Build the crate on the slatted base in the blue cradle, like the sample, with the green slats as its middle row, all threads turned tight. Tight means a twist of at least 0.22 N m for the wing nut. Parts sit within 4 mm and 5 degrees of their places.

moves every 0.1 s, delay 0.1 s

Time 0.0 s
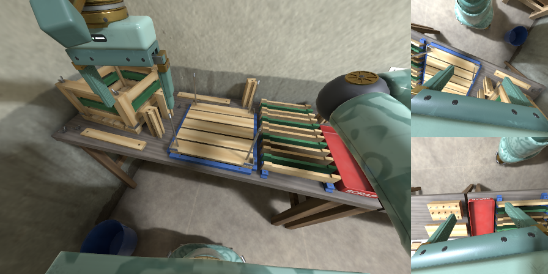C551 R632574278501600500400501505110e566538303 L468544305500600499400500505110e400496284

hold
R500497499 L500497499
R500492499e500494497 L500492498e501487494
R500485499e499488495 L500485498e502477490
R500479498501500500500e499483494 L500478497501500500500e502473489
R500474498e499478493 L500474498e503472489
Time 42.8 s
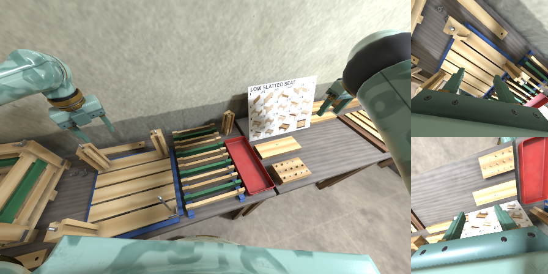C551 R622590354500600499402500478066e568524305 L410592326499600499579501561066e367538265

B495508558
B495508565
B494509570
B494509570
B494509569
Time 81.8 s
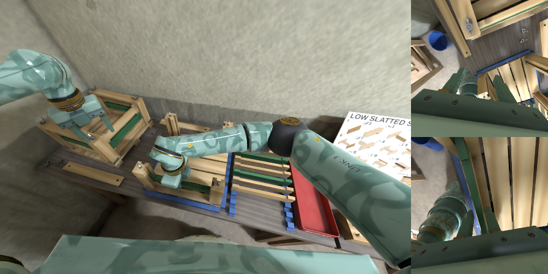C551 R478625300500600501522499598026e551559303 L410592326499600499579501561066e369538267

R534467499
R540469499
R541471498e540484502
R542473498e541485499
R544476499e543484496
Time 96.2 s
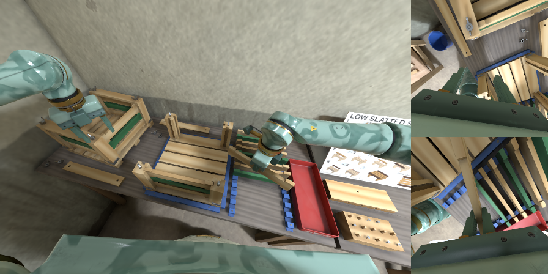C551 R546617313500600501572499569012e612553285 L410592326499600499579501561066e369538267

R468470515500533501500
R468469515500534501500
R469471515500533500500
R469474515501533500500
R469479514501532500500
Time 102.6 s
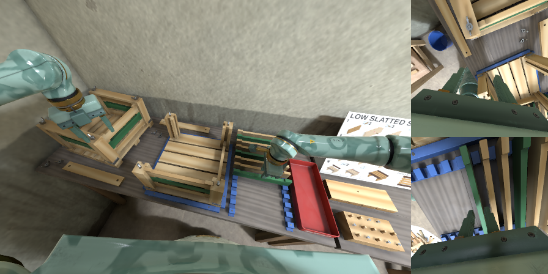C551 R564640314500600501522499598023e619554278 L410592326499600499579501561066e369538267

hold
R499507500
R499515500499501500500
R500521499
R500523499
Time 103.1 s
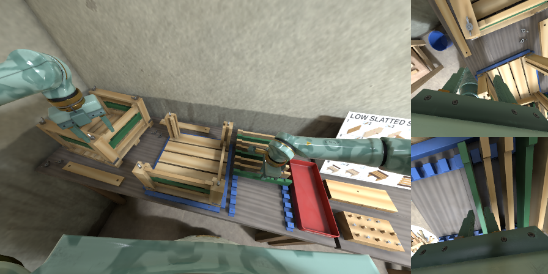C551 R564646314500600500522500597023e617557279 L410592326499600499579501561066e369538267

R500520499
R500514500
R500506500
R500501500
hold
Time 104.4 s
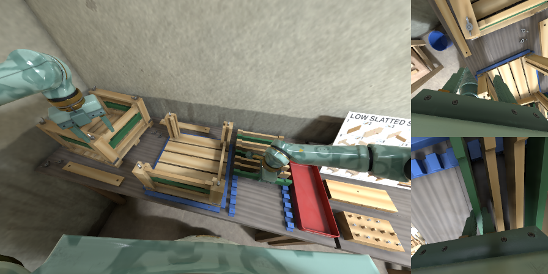C551 R564652314500600501522499597012e616560279 L410592326499600499579501561066e369538267

R500470500
R499460500499501499500
R494455501499506499500
R488455503500512500500
R479458506500522500500
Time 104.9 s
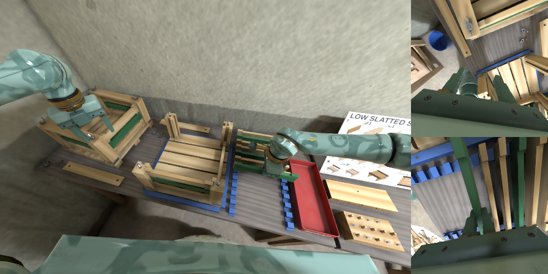C551 R562633315500600501529499596012e619550279 L410592326499600499579501561066e369538267

R471461507499530500500
R467463508500532500500
R466463509500533500500
R466464509500533500500
R467466509500533500500
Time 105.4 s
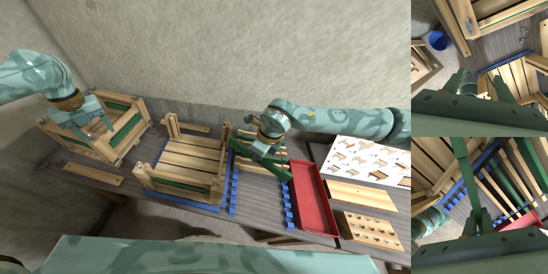C551 R546612319500600501576499564012e608546290 L410592326499600499579501561066e369538267

R467470508500534500500
R467475508500533500500
R467482509501533500500
R468490508501533500500
R474499506500528501500
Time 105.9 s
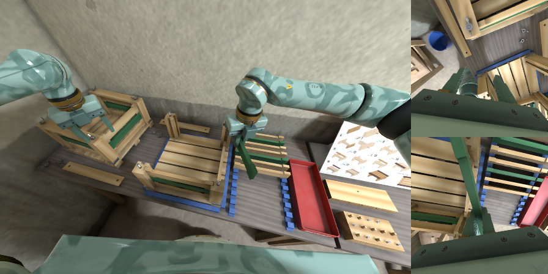C551 R527598324501600501600499506012e593544299 L410592326499600499579501561066e369538267

R480505505500521501500
R488513503501512500500
R494518501501506500500
R498515500
R500508500
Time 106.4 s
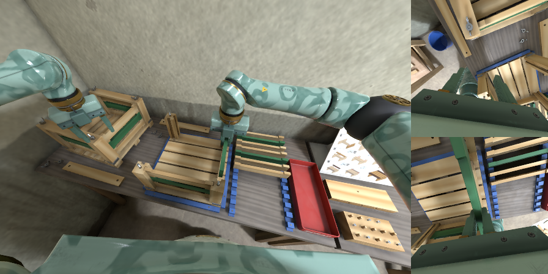C551 R519604326500600501597500477012e587550301 L410592326499600499579501561066e369538267

R500503499
hold
hold
hold
hold
R500505500
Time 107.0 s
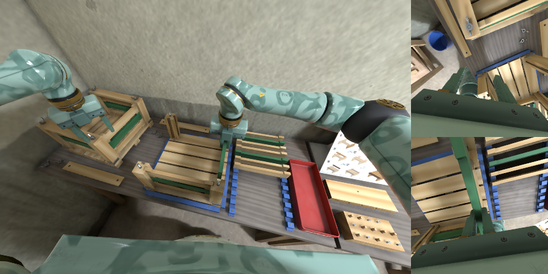C551 R519605326500600501597500478012e587550301 L410592326499600499579501561066e369538267

R500510500
R500512500
R501510500
R501506499
hold
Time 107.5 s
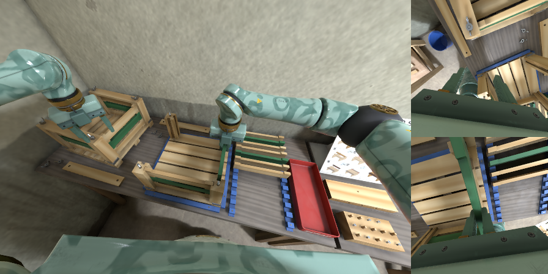C551 R519611326500600501597500478012e587553300 L410592326499600499579501561066e369538267

hold
hold
R500506500
R500514500
R500521499
R500526499
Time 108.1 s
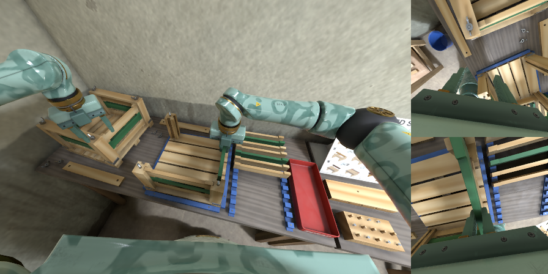C551 R519615327500600501597500478012e586557300 L410592326499600499579501561066e369538267

R500528500
R500528499
R500525499
R500520499
R500513500
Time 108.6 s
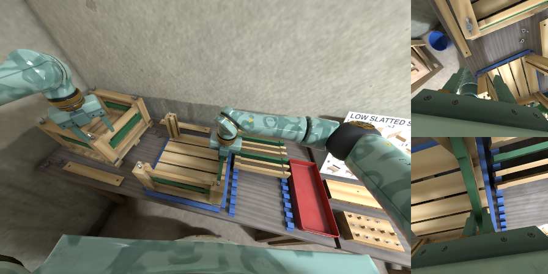C551 R519630326500600501598500478012e584565297 L410592326499600499579501561066e369538267

R500509499
R500504499
R500501500500500500514
hold
hold
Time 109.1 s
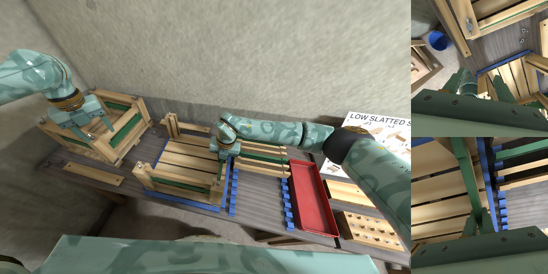C551 R519633326500600501598500478026e584566297 L410592326499600499579501561066e369538267

hold
hold
hold
R500492499
R501484499
R503476500500497500500
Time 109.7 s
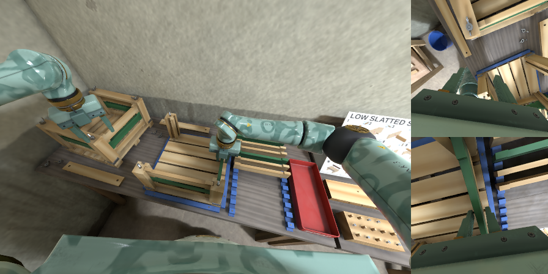C551 R519630326500600501598500478026e585564298 L410592326499600499579501561066e369538267

R507473499500494500497
R515480499500486500500
R522492498499479500500
R529500498499473500500
R533506498500469500500
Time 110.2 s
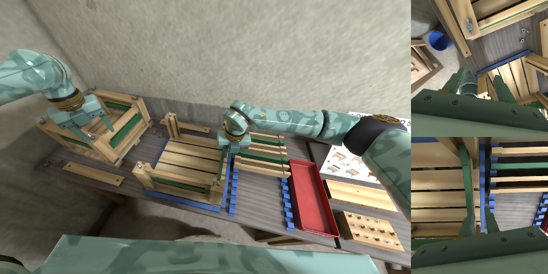C551 R529622326500600501600500509023e594556296 L410592326499600499579501561066e369538267

R534511497500467500500
R534515497500467500500
R534517497500466500500
R535518498500466500500
R534518498500467500500
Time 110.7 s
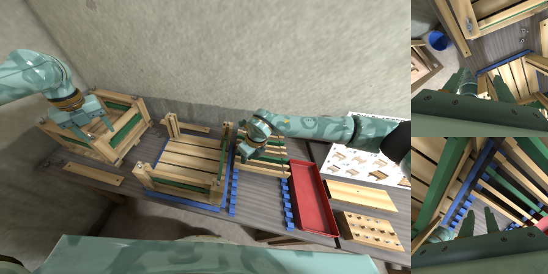C551 R548631324500600501574500567023e607554289 L410592326499600499579501561066e369538267

R534518497500468500500
R533517497500469500500
R529515497500471500500
R522511498500477500500
R514506499500486500500
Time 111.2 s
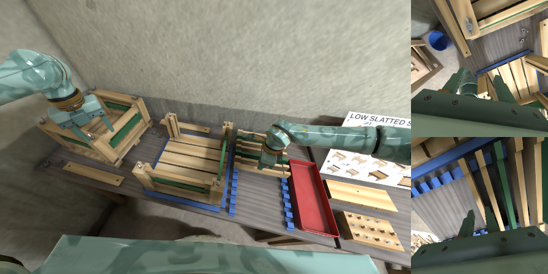C551 R564640323500600501528500596023e615553282 L410592326499600499579501561066e369538267

R507503500500493500500
hold
hold
hold
R500507499
R500515499
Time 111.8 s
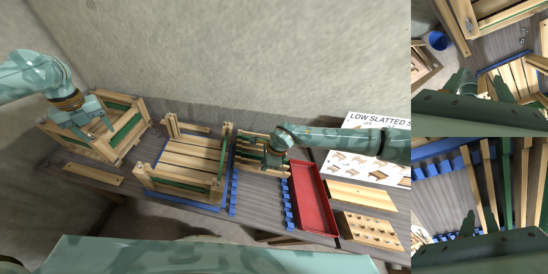C551 R566641323500600501522499598023e615554282 L410592326499600499579501561066e369538267

R500521500501500499500
R500523500
R500520499
R500513500
R500506500
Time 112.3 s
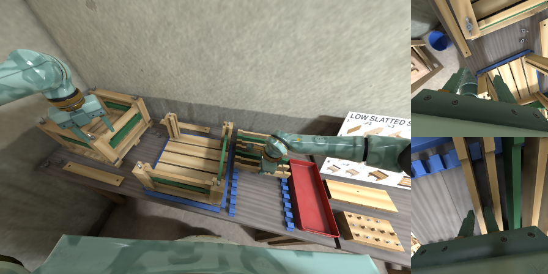C551 R566652323501600501522499598023e613560282 L410592326499600499579501561066e369538267

hold
hold
R500499500500500500477
hold
hold
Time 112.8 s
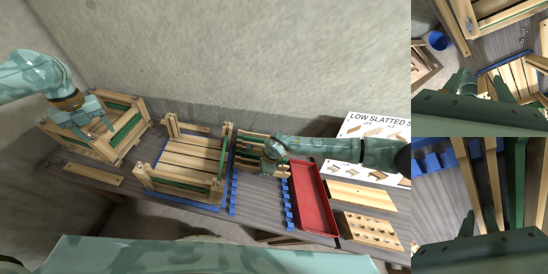C551 R566653323501600501522499598012e612560282 L410592326499600499579501561066e369538267

hold
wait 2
R500492499
R500482499
R500468500
R499457500500502500500
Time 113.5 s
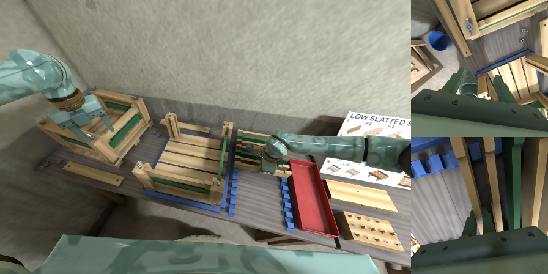C551 R566648323501600501522499598012e615556282 L410592326499600499579501561066e369538267

R494452500500507500500
R487452501499513500500
R478454501499520500500
R472457501500526500500
R469457502500530500500
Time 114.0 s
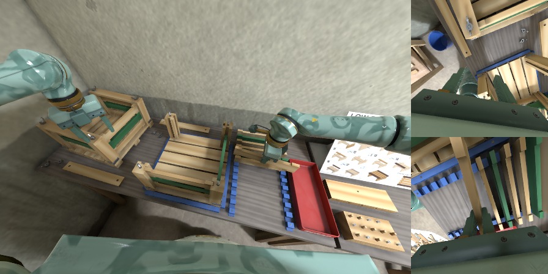C551 R559622323500600501545499589012e614545284 L410592326499600499579501561066e369538267

R468459502500531500500
R467462502500531500500
R465465502500533501500
R465473502500534501500
R465481502500534500500
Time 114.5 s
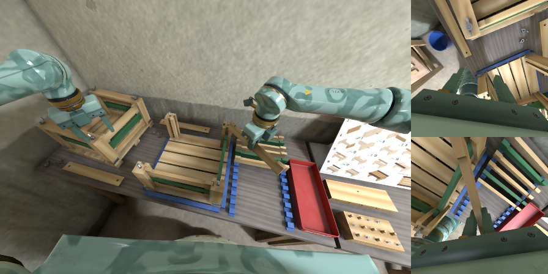C551 R540601325500600501589499546012e603540294 L410592326499600499579501561066e369538267

R465490502500534500500
R465496502500534500500
R470501502501529500500
R476506501501523500500
R485513500500515501500
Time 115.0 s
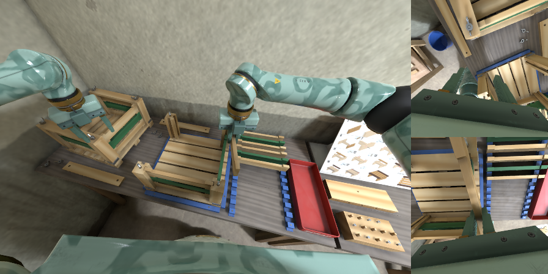C551 R522598326501600501599499488012e588543301 L410592326499600499579501561066e369538267

R493519500500508501500
R498516500
R499509499
hold
hold
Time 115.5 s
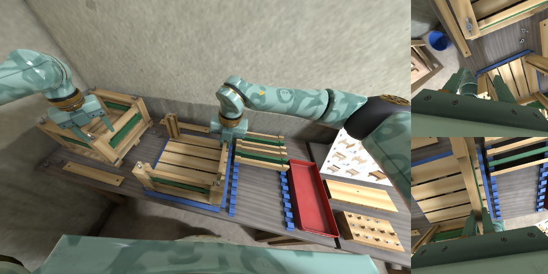C551 R519606326500600501597500477012e587548301 L410592326499600499579501561066e369538267

hold
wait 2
R501504499
R501509499499500500500
R501511499
R500510500
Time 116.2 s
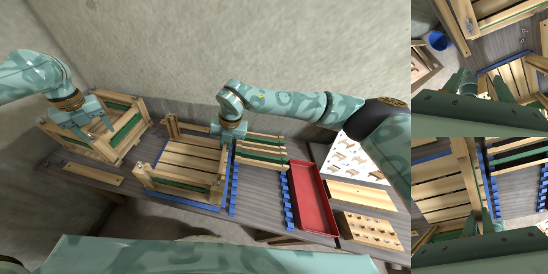C551 R519608326500600500597500478012e587550301 L410592326499600499579501561066e369538267

R500506500
hold
hold
hold
R500506499
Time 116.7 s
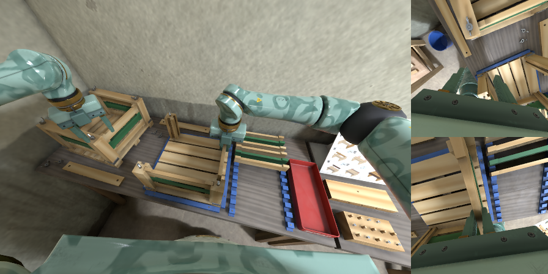C551 R519611326500600500597500478012e586551301 L410592326499600499579501561066e369538267

R500514499
R500518499
R500518500
R500514500
R500510499
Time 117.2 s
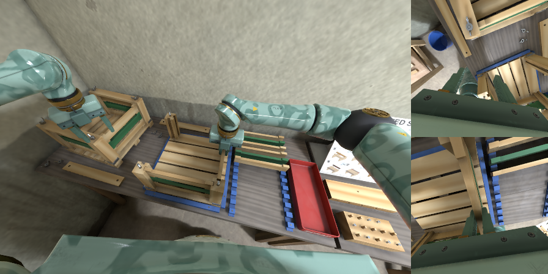C551 R519619326500600500597500478012e586556300 L410592326499600499579501561066e369538267

hold
R500501500500500500514
hold
hold
hold
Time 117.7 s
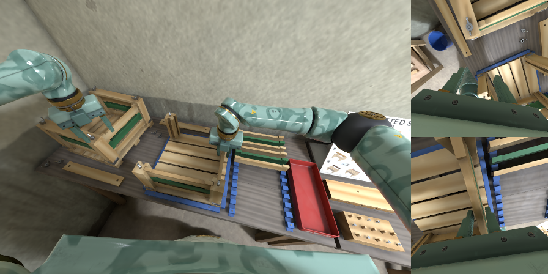C551 R519621326500600500597500478026e585557300 L410592326499600499579501561066e369538267

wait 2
R501491499
R502482499
R506475498500497500500
R513474496500493500497
R527480493500487500500
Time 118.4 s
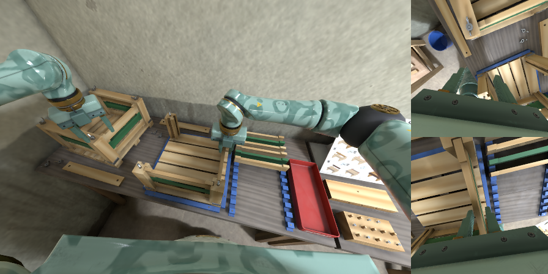C551 R522611325500600500598500482023e589551300 L410592326499600499579501561066e369538267

R541487489500481500500
R549492488500477500500
R551493487499476500500
R550493487499476500500
R551494487500476500500
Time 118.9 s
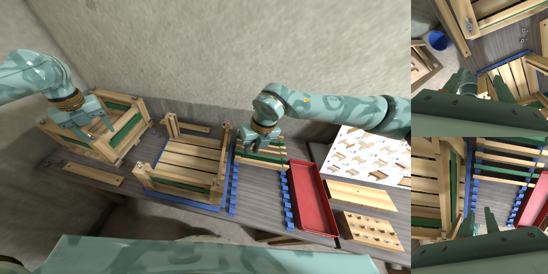C551 R547606319500600501597500524023e612543287 L410592326499600499579501561066e369538267

R552493486500476500500
R552493486500476499500
R551493487500475499500
R550494487499475500500
R552493487499476500500
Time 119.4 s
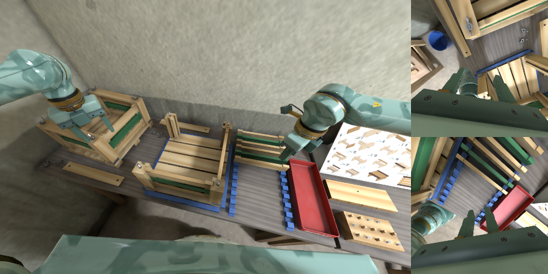C551 R576602312499600501576500565023e630538264 L410592326499600499579501561066e369538267

R551493487500477499500
R549494488500477499500
R545494489500478499500
R534495491500484499500
R523497494500489499500
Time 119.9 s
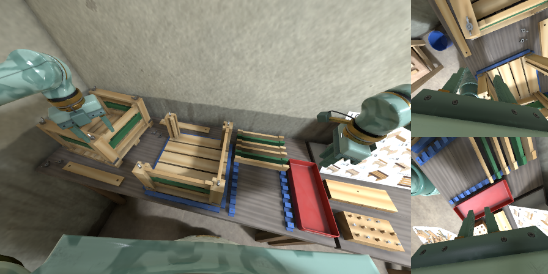C551 R600599305500600501544499590023e637537243 L410592326499600499579501561066e369538267

R511498498
R503499499
R500500500
hold
B500501501
B504508511
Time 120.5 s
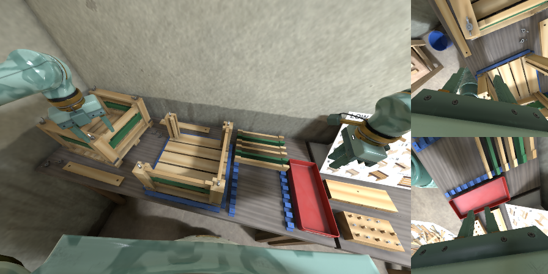C551 R603599305500600501540499592023e638537241 L410592326499600499579501561066e369538267

B511520529
B516531545
B518536551
B517533547
B513525535
